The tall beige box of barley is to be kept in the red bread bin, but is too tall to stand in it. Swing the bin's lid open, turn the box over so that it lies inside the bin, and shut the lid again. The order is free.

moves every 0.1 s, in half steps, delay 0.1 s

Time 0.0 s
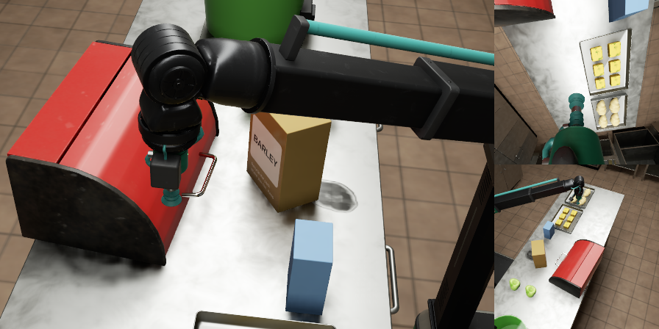C541 R485644401500600500600500491040e507603410

hold
R500500500496506507500
R500500500492514521500
R502500501486540524500
R502500501482574518500
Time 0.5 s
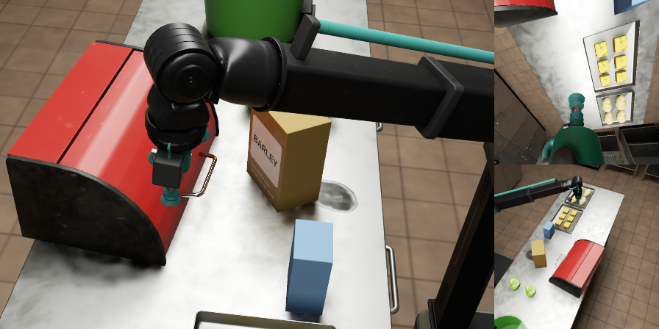C541 R485644402488599495597510477040e513604412

R500500500478596514500
R498500499472604511500
R501500498469604509500
R500500500465600507500
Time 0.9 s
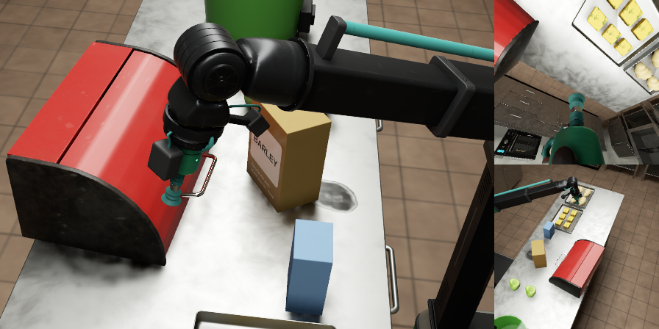C541 R485644402474596490555506417040e519605414

R500500500462598508500
R500498500459598506500
R500500500455596505500
R500500500452592503500
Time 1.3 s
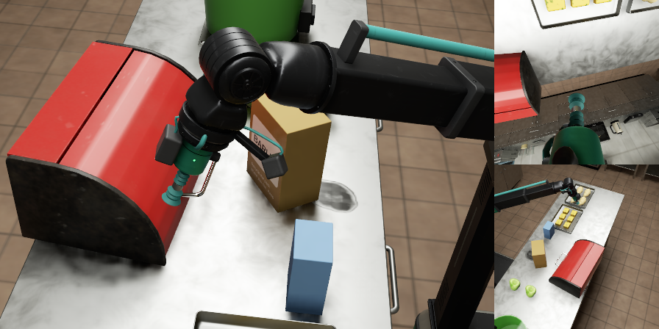C541 R485644401461591486487479403040e526608417

R502506505452586503500
R505524527465560507500
R506544550480536513500
R509556567485526517500
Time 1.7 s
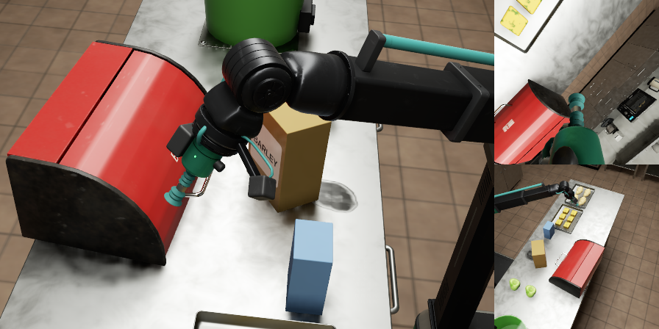C541 R486649407448584483448454428040e533615423

R508560573486526520500
R510564579485528522500
R511570581485528522500
R511572586485528522500
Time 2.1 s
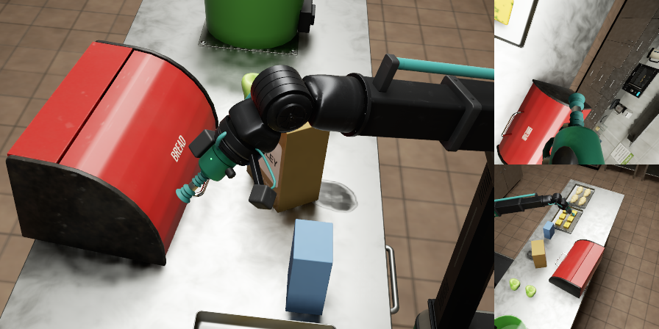C541 R488663424433573487444438445040e544633437

R508572582483528521500
R508572582483528521500
R510572583486530520500
R510572583486530520500
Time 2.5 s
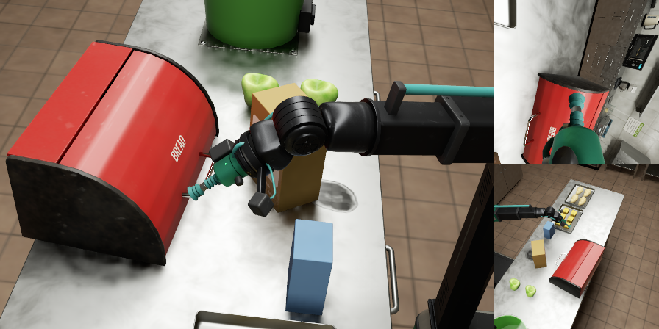C541 R490678442421561494445424465040e553652450

R507572580483528521500
R507574580481528520500
R506570574481526520500
R505564567479526521500
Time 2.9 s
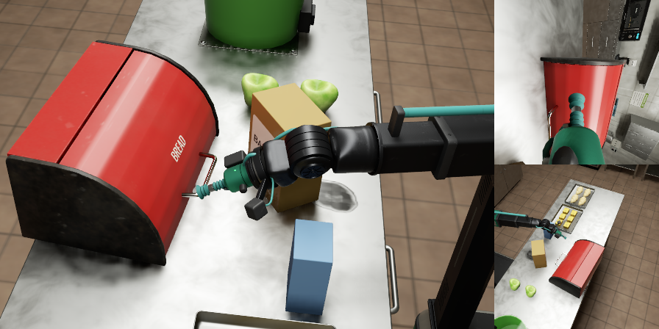C541 R491692457413550503451415484040e557666458

R503560557477524520500
R499552542479518514500
R497546528483514512500
R491528513490508506500
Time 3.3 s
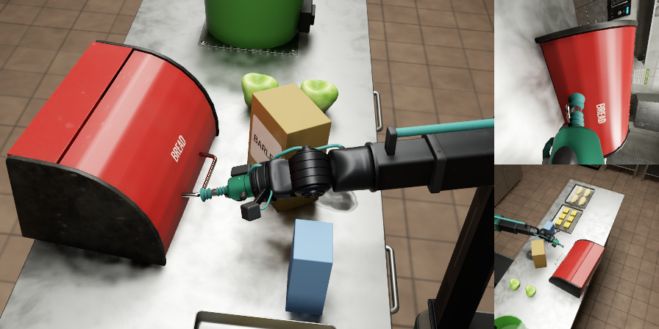C541 R492705468408538510462408506040e561684466

R489514504
R493506501
R497504501
hold
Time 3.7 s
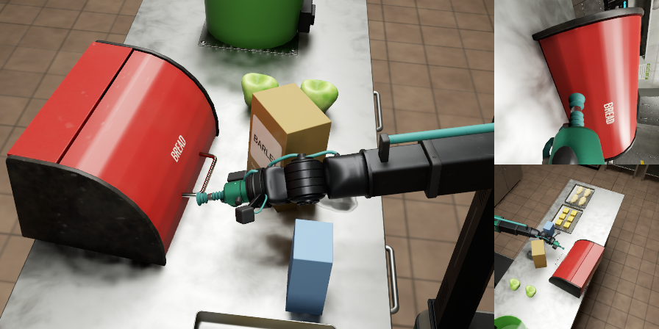C541 R490707469408537511463407508040e559686466

hold
R496502498500500500460
R479514497
R463528497
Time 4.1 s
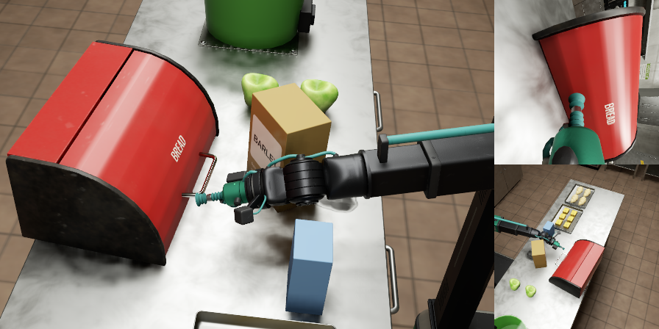C541 R488709468408537511463407508040e557687466

R461532498
R469526500
R478518500
R485514499
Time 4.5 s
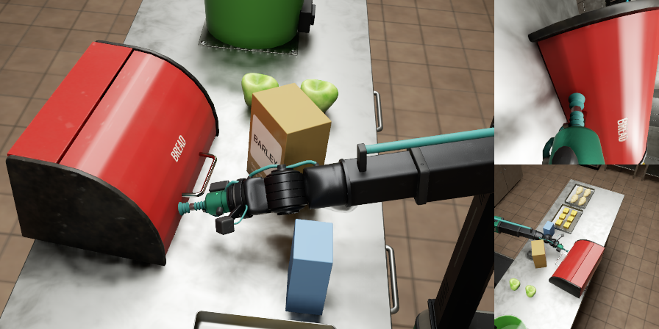C541 R482714468408537511463407508000e552692466

R491508500
R496500500
R495484502499500493500
R492466503497500483500
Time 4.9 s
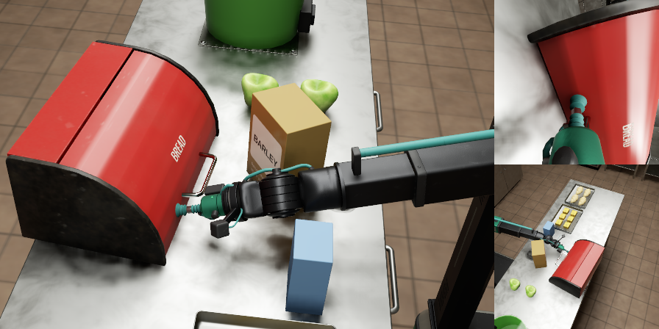C541 R480715468408538511463407508000e549693465

R484448505495502473500
R475434505494502466500
R465430507494502463500
R460432509494502463500
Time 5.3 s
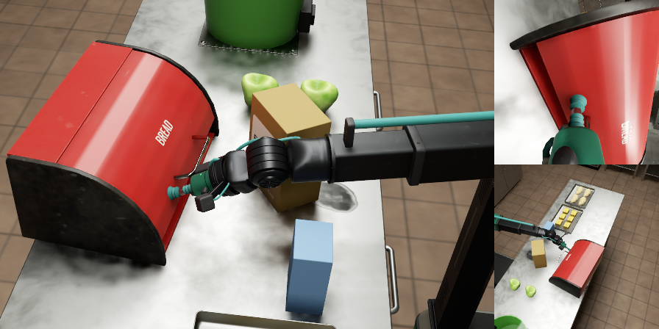C541 R476702469420559511443419513000e540673466

R453436510494502462500
R447440512494502462500
R442446514496502462500
R437452514496502462500
